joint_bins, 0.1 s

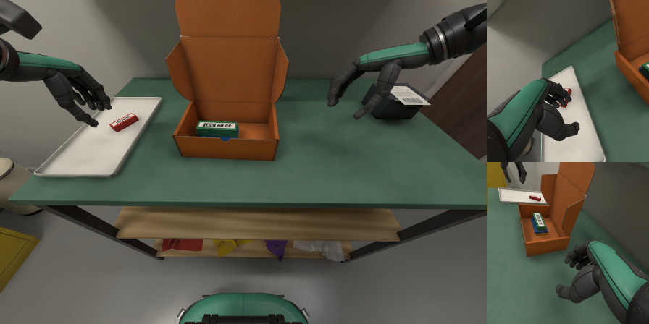R joints 87 66 -49 96 113 -78 -9, 542 -228 950, -20 30 -93, 71 70 7, 45, tips 15 17 124, 21 77 125, 4 76 125, -12 77 122, -28 80 109. L joints -7 97 41 121 80 -68 46, 529 322 944, 6 -8 -100, -99 -10 -5, 44, tips 15 -17 124, 21 -77 126, 4 -76 125, -13 -77 122, -27 -79 109. Torso joints 123. Base. Head 0 33. Camera 215 0 1148, 64 0 -77, 0 -100 0

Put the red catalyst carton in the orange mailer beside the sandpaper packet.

127 128 128 128 128 129 128 119 128 128 128 128 128 128 128 128 128 128 128 128 128 128 128 133 120 125 127 123 122 127 117 128 128 128 128 128 128 128 128 128 128 128 128 128 128 128 129 128 128 128 128 128
